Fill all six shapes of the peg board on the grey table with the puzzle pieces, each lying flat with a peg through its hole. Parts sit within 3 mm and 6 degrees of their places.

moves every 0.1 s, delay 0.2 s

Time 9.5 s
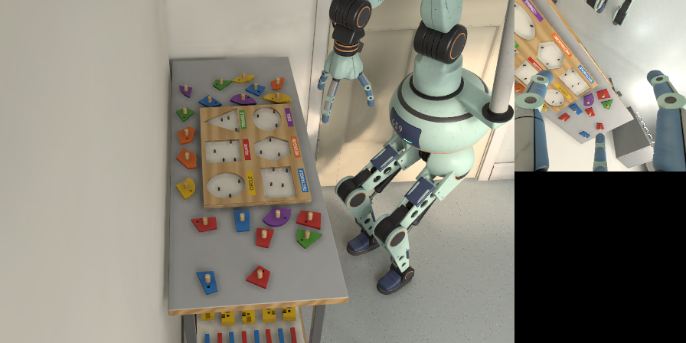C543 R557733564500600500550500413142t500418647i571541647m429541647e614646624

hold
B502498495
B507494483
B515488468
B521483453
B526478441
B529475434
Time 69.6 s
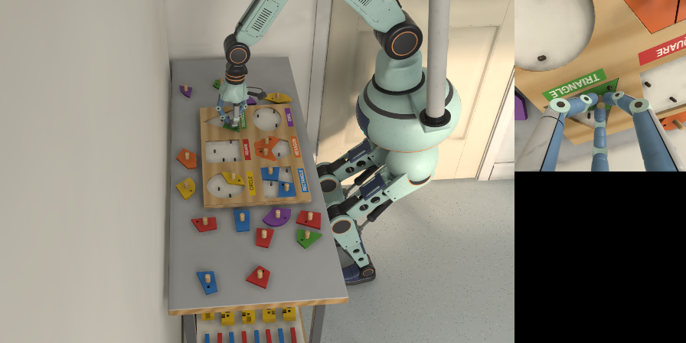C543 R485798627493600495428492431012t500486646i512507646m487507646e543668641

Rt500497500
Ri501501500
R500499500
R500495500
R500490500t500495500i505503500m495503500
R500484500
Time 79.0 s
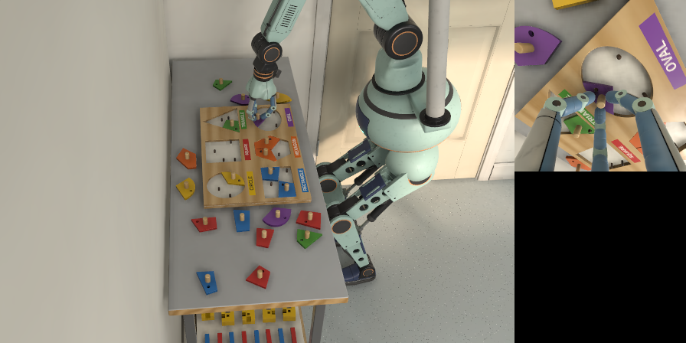C543 R505798636491599504543508410020t500482647i516509647m485509647e553659643

R500481501500501500500
R497483505500503500500m498501500
R494488510499505499500
R489494520498509498500
R483498529498514497500
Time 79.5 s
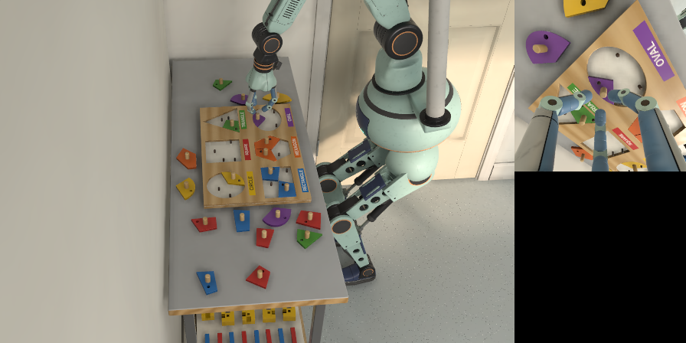C543 R504789638491600504539507408029t500478647i519511647m480512647e559655645

R479500538498518496500
R476500543498520496500
R478500540498519497500
R481500533499516498500
R487500524500512498500
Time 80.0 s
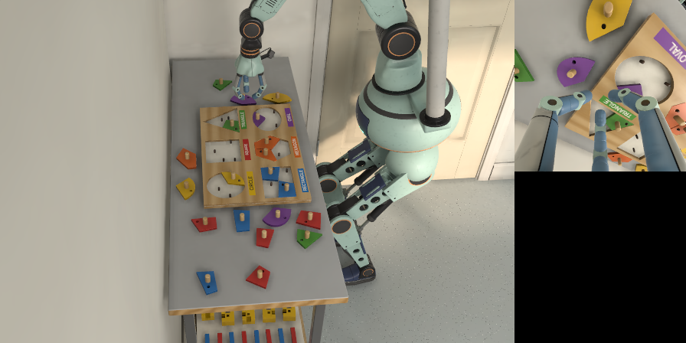C543 R495788656497600501512501401029t500477647i519511647m480512647e552660653

R493501514500507499500
R496500506
R499500502
R500500500500500500500
hold
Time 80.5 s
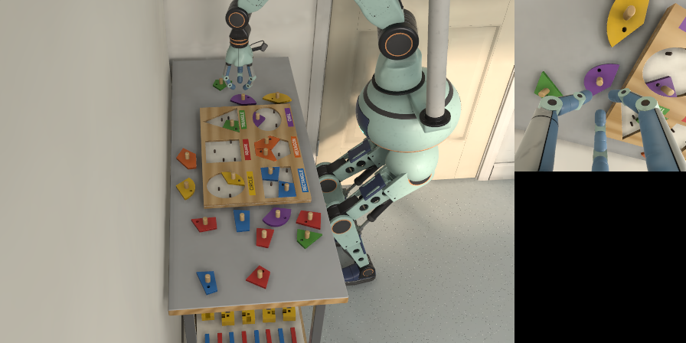C543 R490788665500600500496500400029t500477647i519511647m480512647e549662656

R501501500
R504508502
R506514503
R506517504500500499500
R505517503t500504500i497498500m504498500
R503518502t500504499i495497498m504497499
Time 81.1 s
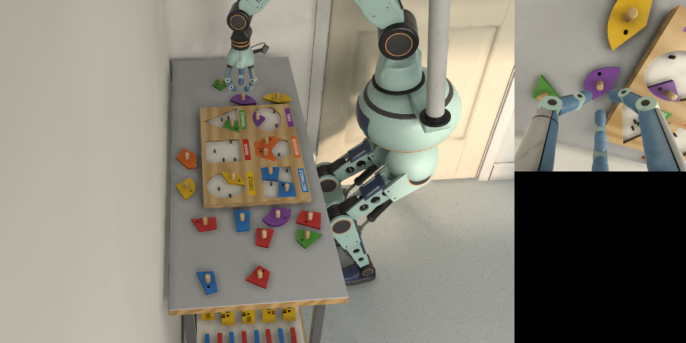C543 R492793666500600500496500400029t500477647i519511647m480512647e547664657

R501517501t500503500i497499500m503498500
R500512500t500503499i496498498m503498498
R500507500t500499500i500501500m501500500
R500503500t500499500i501500500
Rt500499501m499501501
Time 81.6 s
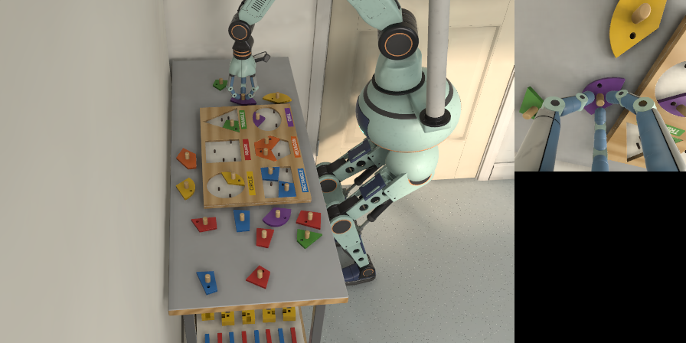C543 R493801666501600500496500400019t500482646i515509646m485509645e543668658

hold
Rt500504500i497498500m503498500
Rt500505500
Rt500505500i496498500m504498500
Rt500505500i496498500m504498500
Rt500505500i496498500m504498500
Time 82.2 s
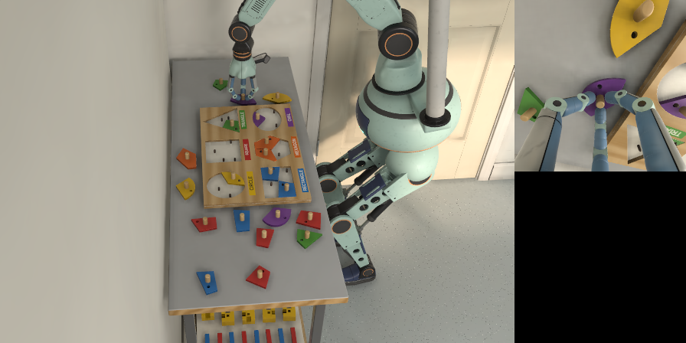C543 R493801666501600500496500400015t500485647i514508646m486508646e543668658

Rt500503500i496498500m504497500
Rt500503498i497499498m503498498
Rt500506497i493496496m507496496
R500498500
R500494500t500505497
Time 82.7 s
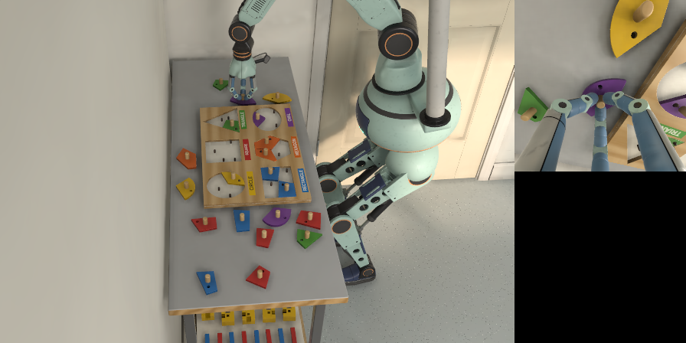C543 R493801666501600500496500400009t500488647i511507646m489507647e543668658

R501488500
R500481500
R502478498
R505478495500501500500
R511483489500503500500
